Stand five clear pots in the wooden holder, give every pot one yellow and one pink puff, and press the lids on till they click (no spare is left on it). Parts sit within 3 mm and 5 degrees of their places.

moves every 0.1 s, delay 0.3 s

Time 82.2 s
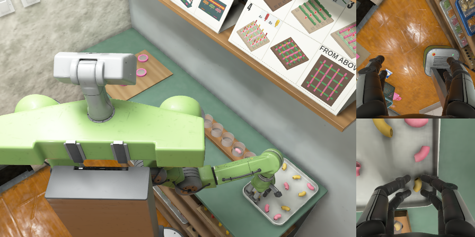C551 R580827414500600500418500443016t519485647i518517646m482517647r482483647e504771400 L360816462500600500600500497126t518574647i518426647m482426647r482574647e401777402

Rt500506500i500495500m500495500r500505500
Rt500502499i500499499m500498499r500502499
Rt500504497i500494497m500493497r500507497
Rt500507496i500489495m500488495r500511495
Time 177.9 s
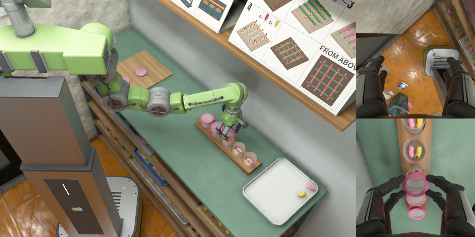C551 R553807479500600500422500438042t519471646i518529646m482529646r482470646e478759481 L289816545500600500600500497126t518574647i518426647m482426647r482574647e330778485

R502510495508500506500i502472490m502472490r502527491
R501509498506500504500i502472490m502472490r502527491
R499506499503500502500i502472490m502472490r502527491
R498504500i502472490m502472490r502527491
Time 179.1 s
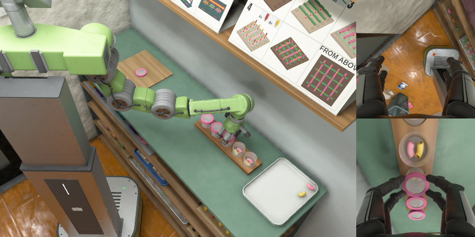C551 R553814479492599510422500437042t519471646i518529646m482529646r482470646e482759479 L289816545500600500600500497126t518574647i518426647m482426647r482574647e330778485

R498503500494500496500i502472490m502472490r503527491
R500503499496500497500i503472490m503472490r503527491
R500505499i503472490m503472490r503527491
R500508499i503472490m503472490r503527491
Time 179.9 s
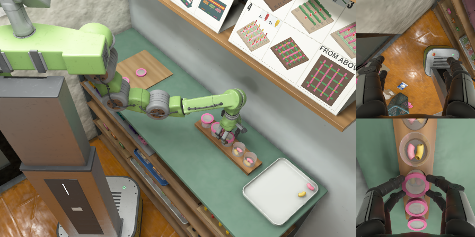C551 R553816480501600500422501437042t519471646i518529646m482529646r482470646e477763481 L288816545500600500600500497126t518574647i518426647m482426647r482574647e330778485

Ri503472491m503472491r503527492
Ri503472491m503472491r503527492
R500507498i503472491m503472491r503527491
R500502498i503472491m503472491r503527491
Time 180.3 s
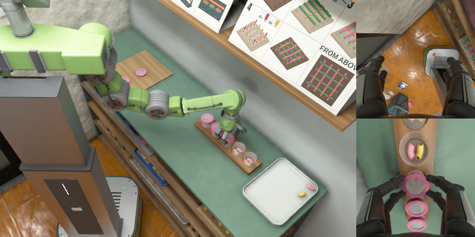C551 R553816480501600500422501437042t519471646i518529646m482529646r482470646e477763481 L288816545500600500600500497126t518574647i518426647m482426647r482574647e330778485

R500500498t499510498i502485497m502485497r502514497
R499500498t500501500i500499500m500499500r500501500
Rt500499500i500501500m500501500r500499500
Rt500499500i500501500m500501500r500499500
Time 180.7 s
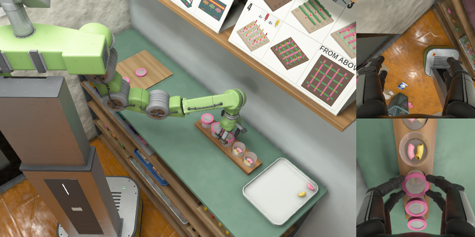C551 R553816479500600500422500437042t519471646i518529646m482529646r482470646e477763481 L289816545500600500600500497126t518574647i518426647m482426647r482574647e330778485

Rt500499500i500501500m500501500r500499500
Rt500498500i500502500m500502500r500498500
Rt500497500i500503500m500503500r500497500
hold
hold
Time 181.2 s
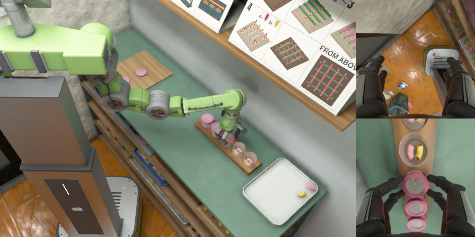C551 R553816479500600500422500437047t519468646i518531646m482532646r482467646e477763481 L289816545500600500600500497126t518574647i518426647m482426647r482574647e330778485

hold
R498492501t500497500i500503500m500503500r500498500
R496481504
R489477514i500503500
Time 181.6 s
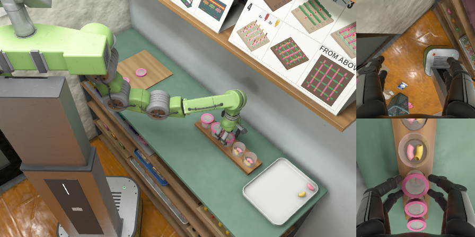C551 R553816479500600500422500437052t519466646i518534646m482534646r482465646e477763481 L289816545500600500600500497126t518574647i518426647m482426647r482574647e330778485

R479481526t499499500
R470489538
R463497547
R459503552
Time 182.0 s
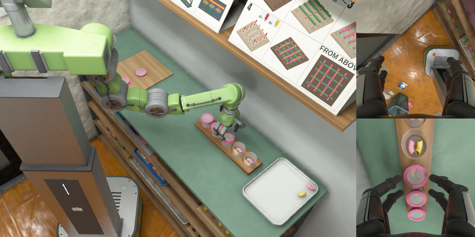C551 R549809485500600500422500437058t519463646i518537646m482537646r482463646e473762483 L289816545500600500600500497126t518574647i518426647m482426647r482574647e330778485

R458505554
R458505554
R458505553
R458505553
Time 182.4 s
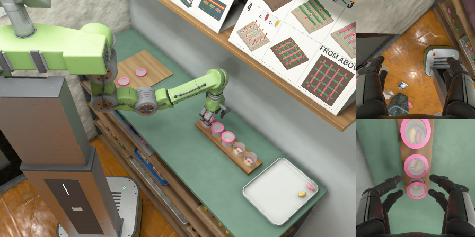C551 R533809506501600500422500437058t518463646i518537646m482537646r482463646e460766490 L289816545500600500600500497126t518574647i518426647m482426647r482574647e330778485

R457504552
R454505551
R452505549
R450505547
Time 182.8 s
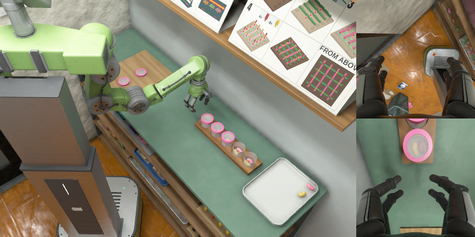C551 R515811528501600499422500437058t518463646i518537646m482537646r482463646e450770494 L289816545500600500600500497126t518574647i518426647m482426647r482574647e330778485

R449504544
R446505541
R444505539
R442505536
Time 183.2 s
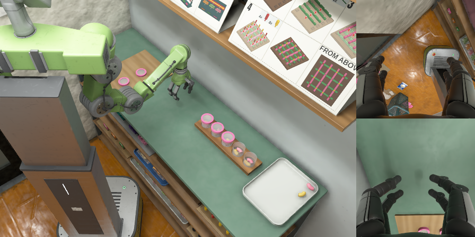C551 R495813549501600499422500437058t518463646i518537646m482537646r482463646e443773497 L289816545500600500600500497126t518574647i518426647m482426647r482574647e330778485

R441505533
R439504530
R438504528
R436504525
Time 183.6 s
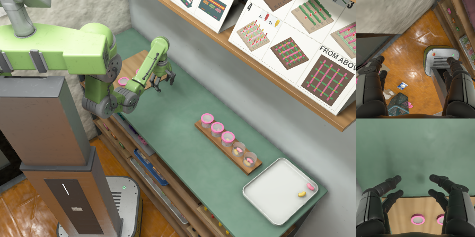C551 R471815564501600499422500437058t518463646i518537646m482537646r482463646e437775499 L289816545500600500600500497126t518574647i518426647m482426647r482574647e330778485

R436504522
R438504519
R442503517
R452502514
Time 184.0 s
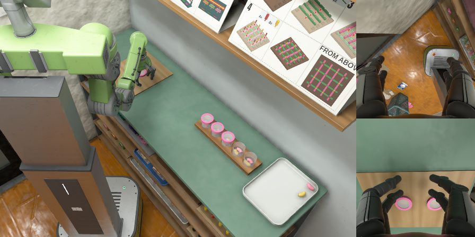C551 R445817575501600500422500437058t518463646i518537646m482537646r482463646e432777503 L288816545500600500600500497126t518574647i518426647m482426647r482574647e330778485

R465502510
R479501505
R491500502
hold
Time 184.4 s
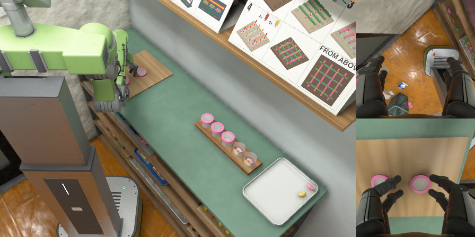C551 R425818582501600500422500437058t518463646i518537646m482537646r482463646e428778508 L288816545500600500600500497126t518574647i518426647m482426647r482574647e330778485

hold
hold
R501509499
R501518499
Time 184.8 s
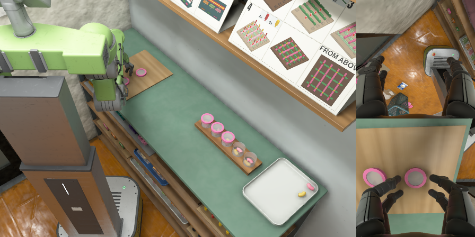C551 R423818582500600500422500437058t518463646i518537646m482537646r482463646e427778509 L288816545500600500600500497126t518574647i518426647m482426647r482574647e330778485

R500520499
R500516499t500503500i500498500m500498500r500502500
R500511499t500508500i500492500m500492500r500508500
R501505499t500512500i500488500m500488500r500512500
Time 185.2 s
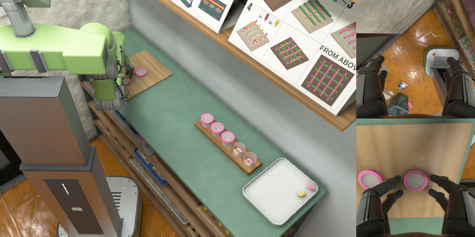C551 R423824582500600500422500437058t518463646i518537646m482537646r482463646e427781508 L288816545500600500600500497126t518574647i518426647m482426647r482574647e330778485

Rt500511500i500488500m500488500r500511500
Rt500503499i500495499m500495499r500504499
R501502499t500510497i500484496m500484496r500514496
Rt500518494i500473491m500473491r500525492
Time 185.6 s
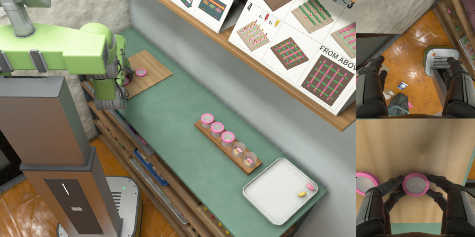C551 R423827582500600500422500437046t518470647i518532647m482531647r482470647e427782507 L288816545500600500600500497126t518574647i518426647m482426647r482574647e330778485

Rt500520493i500471490m500471490r500527490
Rr500527491
Ri500472491
hold
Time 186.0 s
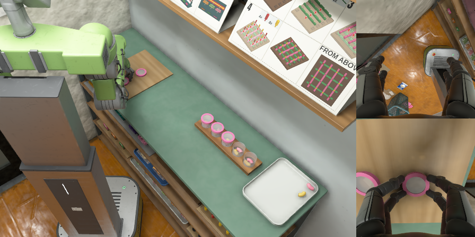C551 R423827582500600500422500437043t519471646i518530646m482530646r482471646e427782507 L288816545500600500600500497126t518574647i518426647m482426647r482574647e330778485

R502499498
R509491496
R519482494
R536480489
R552483484
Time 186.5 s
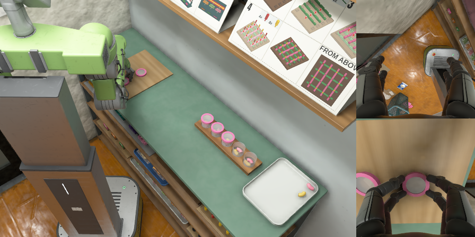C551 R424826582500600500422500437043t519471646i518530646m482530646r482471646e427782507 L288816545500600500600500497126t518574647i518426647m482426647r482574647e330778485

R561487482
R564490482
R565493480
R564495477
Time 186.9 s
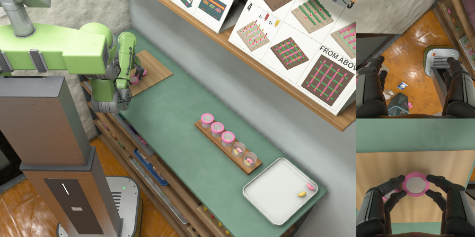C551 R443819576499600501422500437043t519471646i518530646m482530646r482471646e432779503 L288816545500600500600500497126t518574647i518426647m482426647r482574647e330778485

R563495473
R561494470
R559494467
R558494464
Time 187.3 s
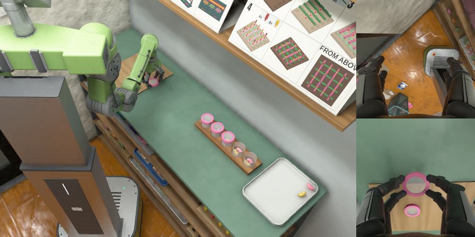C551 R470816567499600501422499437043t519471646i518530646m482530646r482471646e438777501 L288816545500600500600500497126t518574647i518426647m482426647r482574647e330778485

R556494460
R553494457
R550494454
R548494452
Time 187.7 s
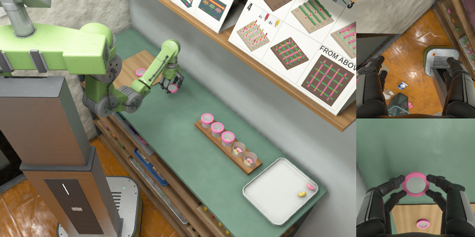C551 R494814552499600501422500437043t519471646i518530646m482530646r482471646e444774499 L289816545500600500600500497126t518574647i518426647m482426647r482574647e330778485

R546494450
R544494448
R542494446
R541494445
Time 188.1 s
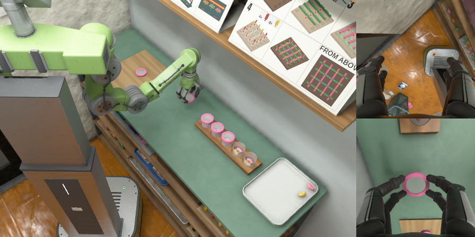C551 R515811533499600501422500437043t519471646i518530646m482530646r482471646e451770496 L289816545500600500600500497126t518574647i518426647m482426647r482574647e330778485

R540493444
R539493444
R539494444
R540494445
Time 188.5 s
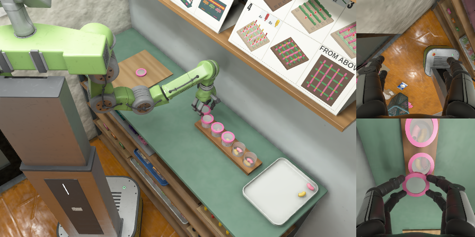C551 R532809510499600501422500437043t519471646i518530646m482530646r482471646e461767491 L289816545500600500600500497126t518574647i518426647m482426647r482574647e330778485

R540494445
R539494445i501472491m501472491r501526491
R536496448i501472491m501472491r501526491
R532497455i501472491m501472491r501526491
